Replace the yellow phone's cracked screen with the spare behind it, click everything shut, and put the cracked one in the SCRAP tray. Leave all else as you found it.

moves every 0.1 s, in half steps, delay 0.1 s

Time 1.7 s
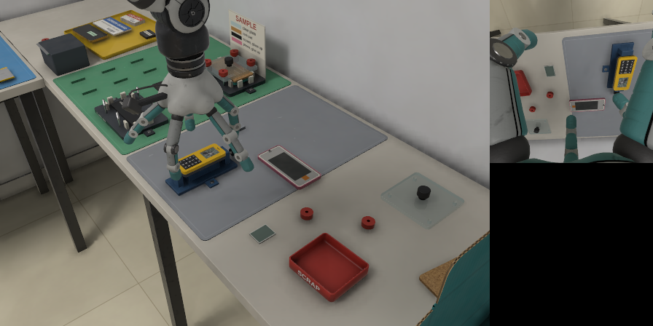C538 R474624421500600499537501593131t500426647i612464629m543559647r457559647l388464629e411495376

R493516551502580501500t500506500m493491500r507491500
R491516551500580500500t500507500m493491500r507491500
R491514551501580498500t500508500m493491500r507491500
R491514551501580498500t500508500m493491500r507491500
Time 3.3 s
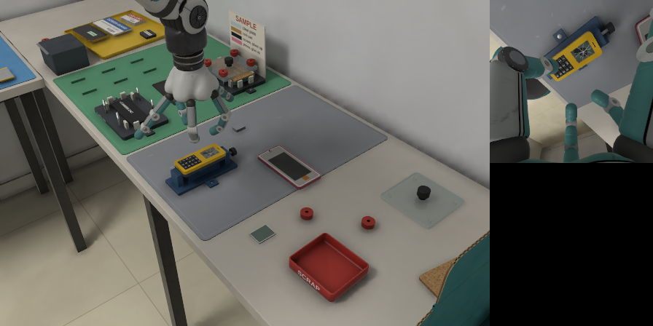C538 R469643461500600500561500421059t500461643i614463628m522530640r478530640l386463628e419514402

R499504497t500499500m500500499r500500499
Rt500495499m503504501r497504501
hold
hold
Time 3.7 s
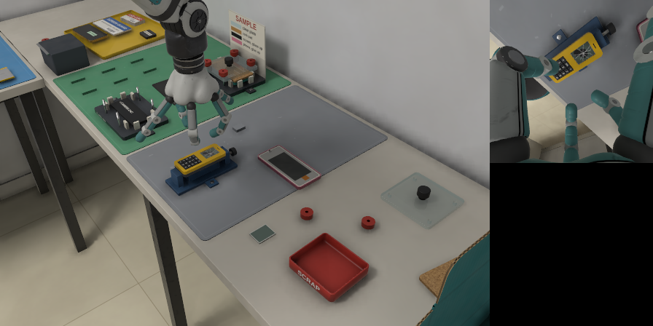C538 R469644461500600500561500421059t500462641i613463629m522530640r478530640l387463629e419514402

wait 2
R497496497
hold
R498496495
hold
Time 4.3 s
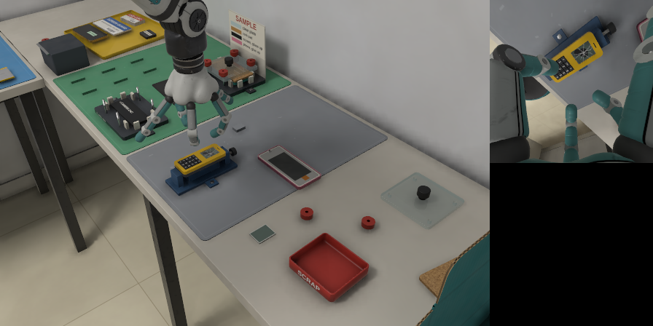C538 R469644461500600500562500421061t500461640i613463629m523531640r477531640l387463629e419514402

hold
R498500499
R501512503
R502528505
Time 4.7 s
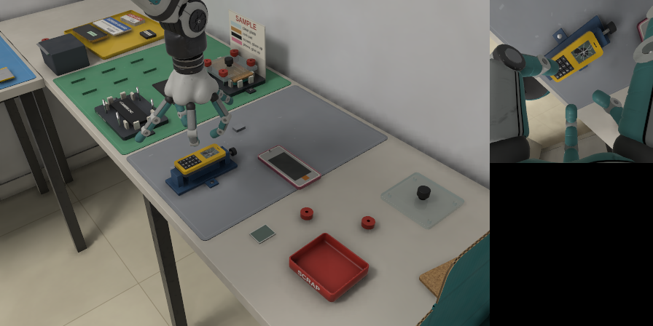C538 R469644461500600500562500421061t500461640i613463629m523531640r477531640l387463629e419514402

R501550503
R498566499
R499564497
R499552497
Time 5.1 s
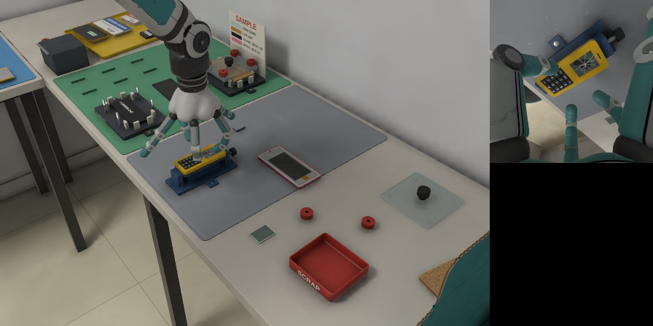C538 R469656462499600500562500421061t500461640i613463629m523531640r477531640l387463629e422520406

R499534497
R499518497
R499508497
R497504497
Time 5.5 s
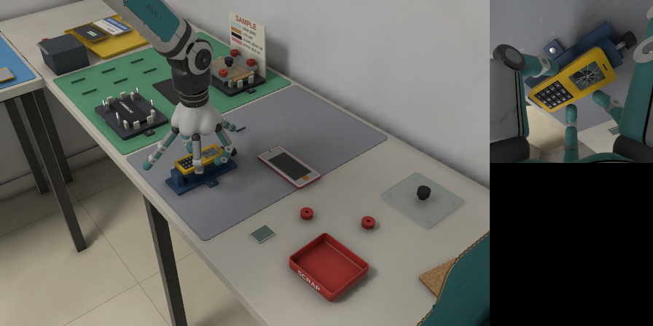C538 R469663462500600500562500421061t500461640i613463629m523531640r477531640l387463629e424525409

hold
R498498499
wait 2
R499498497t500502498m499498498r501498498
R499500497t500506494m497496494r503496494
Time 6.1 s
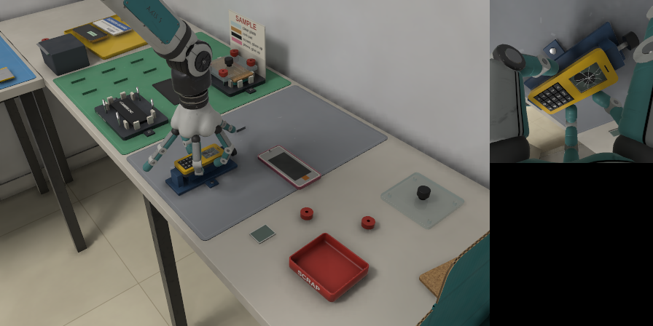C538 R469664462500600500562500421061t500461640i613463629m523531640r477531640l387463629e424526409

Rt500506493m495493493r505493493
Rm497496495r503496495
Rt500499502m500500499r503496498
Rt500504502i499500501m498497499l501500501
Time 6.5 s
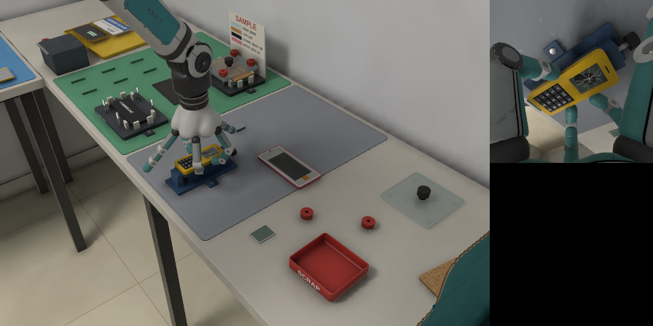C538 R469665462500600500562500421051t500465635i613463629m519527634r481526634l387463629e425526409

Rt500511498i496501503m494492496r505493496l504501503
Rt500518492i493502506m491488493r507489494l507502506
hold
Rt500517488i494502505m493487491r508488491l506502505
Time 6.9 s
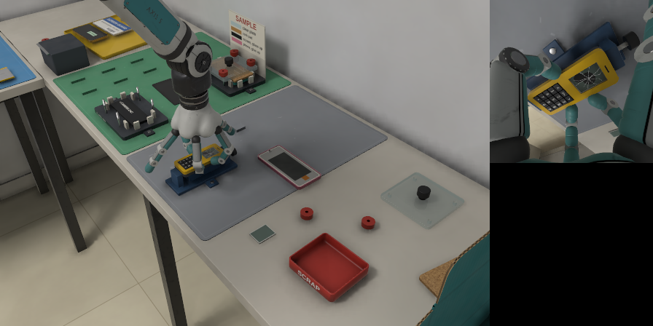C538 R469664462500600500562500421048t500467637i608465633m517526634r482526634l392465633e425526409

R499496497i494502505l506502505
R499494497i494502505r507487491l506502505
R499492497i494502504l506502504
Ri497501502l503501502
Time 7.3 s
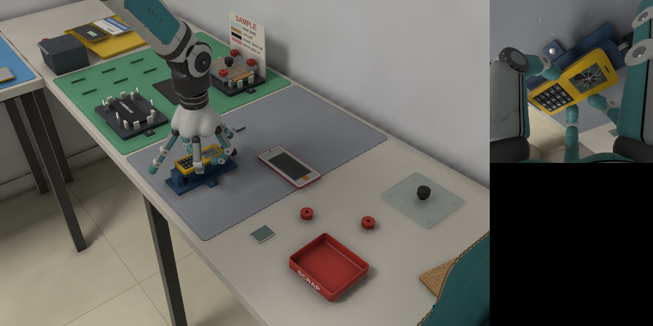C538 R469664462500600500562500421048t500467636i603466638m517526633r483526633l397466638e425526409

R499490497
R499488497i497501502m494487492r505487493l503501502
R499486497
R498484499
R497488497m497486492
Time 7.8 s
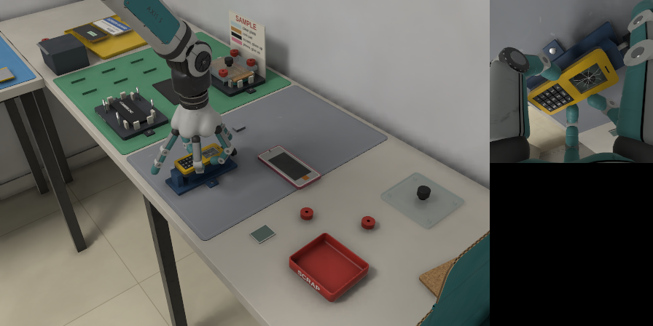C538 R469663462500600500562500421047t500467635i597468642m516526633r483526633l403468642e424525409

R497492497
R499488497t500515492m498485492r503486493
R499486497
R499484497
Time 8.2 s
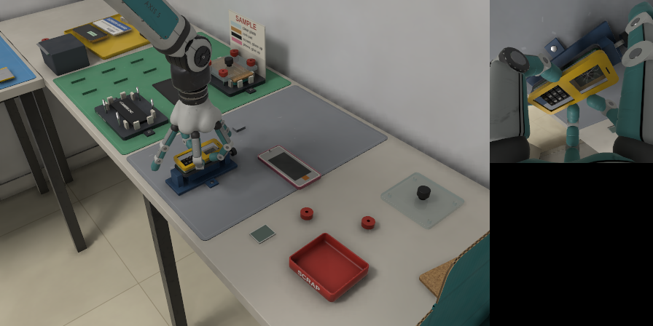C538 R469661462500600500562500421046t500468634i596469642m515527633r484526633l404469642e424524408

R499484497m499485492r502485493
R499486497
hold
R498496499r500486493
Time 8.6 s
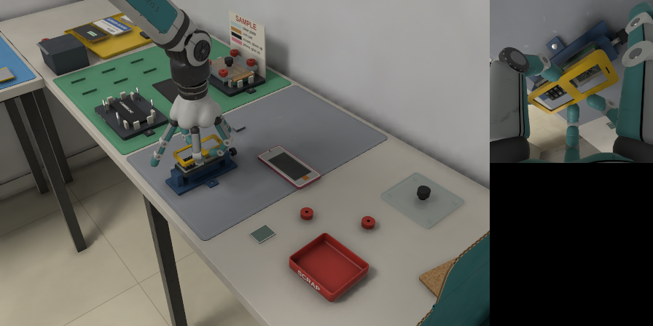C538 R469658462500600500562500421046t500467635i596469642m515526633r484526633l404469642e423522407

R498496499
Rm500485492
hold
R497496497t500514492m501486493r498487494
R493488501t500512494m503487495r497488495
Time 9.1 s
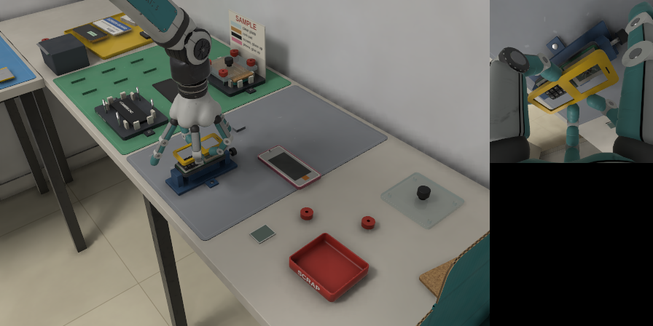C538 R469658462500600500562500421046t500467635i596469642m515526633r484526633l404469642e423522407

R483482508502502501500t500511495m504488495r496489496
R460486522507502505500t500510495m505489496r495490497
R436494536512500507500t500510495m505490496r494491497
R418498547513498510500t500510495m503492497r497491497
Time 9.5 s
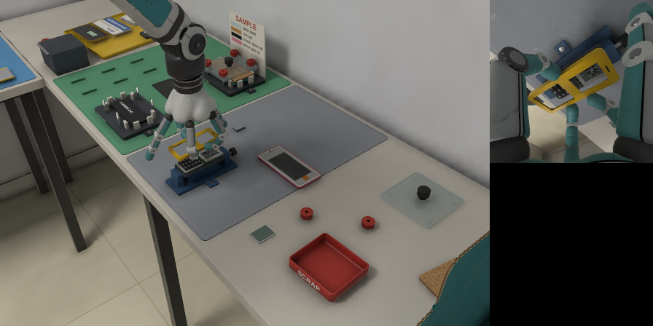C538 R465656464498600502561503421048t500466635i596469642m517525633r482526634l404469642e421520407

R412502551515500511500m502493497
R420522548513500510500t500510496m500493497r501492497
R436544537511500509500t500509496
R460562522508500506500r501493496
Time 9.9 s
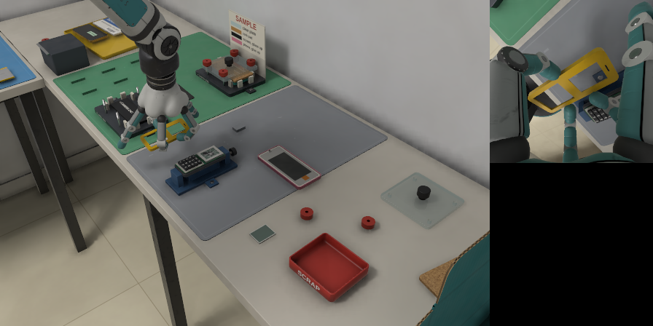C538 R447658475491599511560514422050t500466636i596469642m520525633r479525634l404469642e415520411

R482568507
R494554499
R499532497m499493497
R499514497r502493497
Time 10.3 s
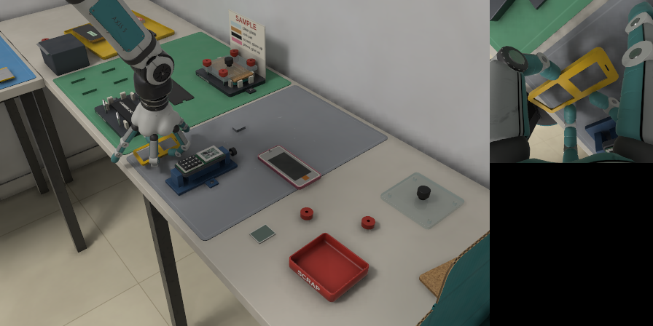C538 R442671479488598514560519422050t500466636i596469642m520525633r479526634l404469642e416528417

R499506497
R499502497
hold
hold
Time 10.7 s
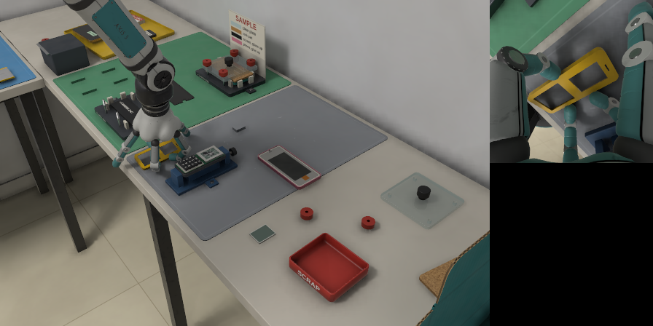C538 R442674479489598515560519422050t500466636i596469642m520525633r479526634l404469642e417530418

R499496497t500505498m499497499r501496499
R499494497t500500501m500499500r500499500
R499492497t500499501m500500501r500500501
R499492497m501501501r499501501
R498490499m501501502r499501502
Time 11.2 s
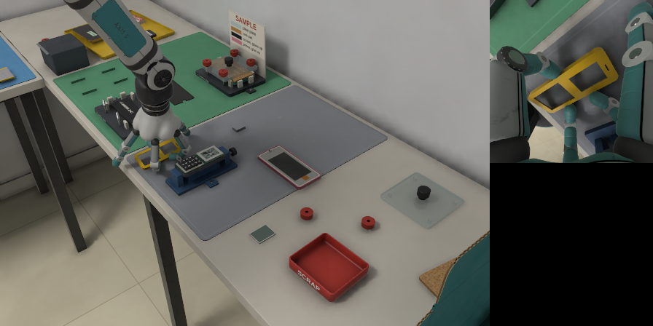C538 R442673479489598515560519422052t500465637i596469642m520526634r479526635l404469642e417530417

R498486499t500499501m502501502r499501502
R498472499t500496504m503503505r497503505
R502456496t500497504i506498496m502503505r498503504l494498496
R509438493498500499500t500498502i509497493m501503504r499503503l491497494
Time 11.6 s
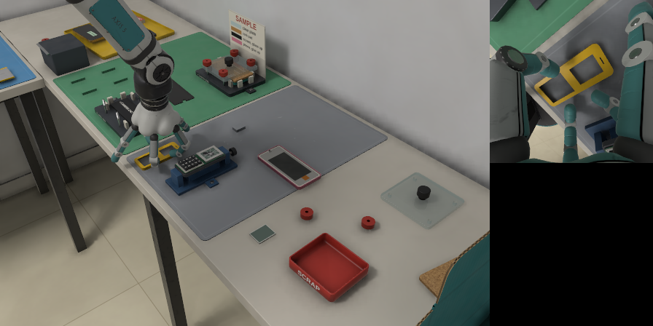C538 R442669479489598515560519422058t500463639i596469642m523528638r477529639l404469642e416527416

R523428488496500498500i509497494m500502501l491497494
R549442478493500495500t500501499i509497493r501501500l493498494
R575468469491500492500t500500499i509497492l495499496
R590486463487500490500t500499500i507498494l495499496
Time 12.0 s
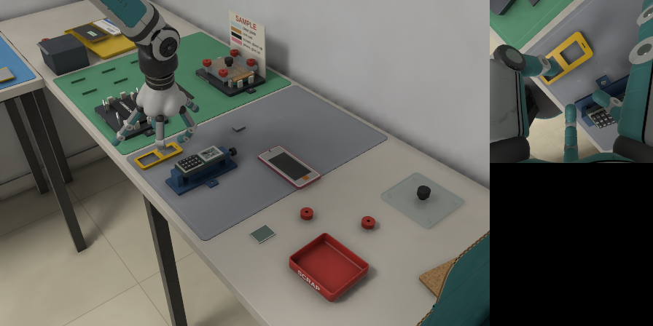C538 R450656475491599512561514422060t500462640i607465635m523530640r477531640l396466637e415520411

R593494462487500490500
R583498464489500491500
R567498471491500492500i501500499l496498496
R544502480492500494500l496498496
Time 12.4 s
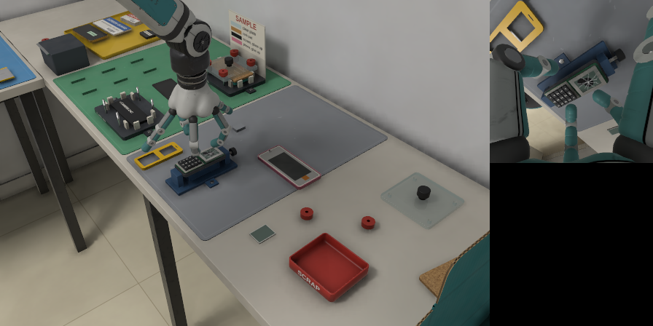C538 R469656468498600503561504421061t500461640i613463629m523531640r477531640l391465633e422523408

R523506488
R509506495499500497500l496499496
R502504496i502499498
hold
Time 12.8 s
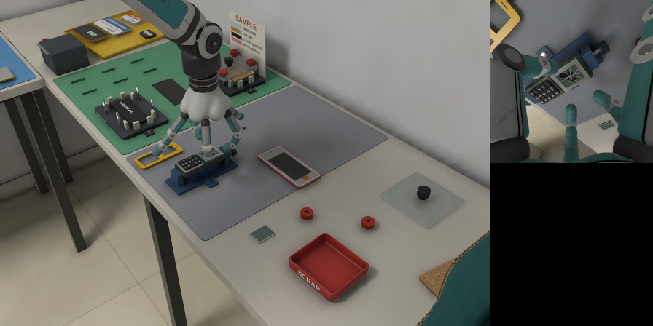C538 R474657466500600500561500421061t500461640i611464631m523531640r477531640l389464631e425526408

Rl497499497
Ri501500499
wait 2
R498512499t500504496m497498496r502497496l499500499
R498524499t500506494m496496494r503496494
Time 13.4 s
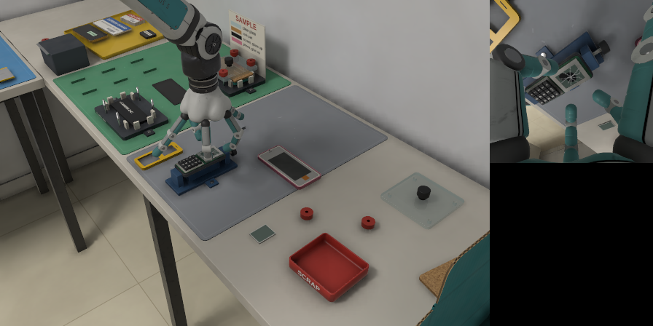C538 R474657466500600500561500421061t500461640i612464630m523531640r477531640l388464630e425526409

R498526499m497496494r503496494
R499518497l498499498
R497510497t500501498
R499504497t500500502i501499499m499499499r501499499l498499498
